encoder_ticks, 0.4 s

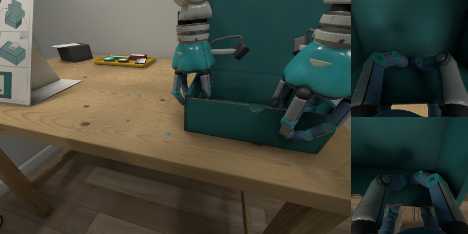R joints 75 47 -73 120 -103 87 46, 382 -137 43, 6 1 -100, -75 -66 -5, 0, tips 0 -6 121, 7 0 121, 0 8 123, -7 0 122. L joints 93 26 -90 80 -83 69 -72, 483 22 29, -1 -9 -100, -79 -61 6, 13, tips 0 11 117, 12 0 117, 0 -15 118, -15 0 118. Torso joints 362. Base. Head 9 33. Camera 165 15 193, 83 13 -55, 16 -99 0
2901,2588,1223,3417,881,3037,2572,0,0,-6,121,7,0,121,0,8,123,-7,0,122,3104,2349,1024,2957,1109,2832,1228,13,0,11,117,12,0,117,0,-15,118,-15,0,118,362,0,0,2048,2152,2426

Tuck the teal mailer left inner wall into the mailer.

2893,2584,1213,3408,870,3030,2562,0,0,17,102,-26,0,90,2,-29,86,28,0,88,3126,2357,1033,2967,1125,2855,1234,36,0,25,124,26,0,124,0,-25,124,-26,0,124,361,0,0,2048,2153,2426
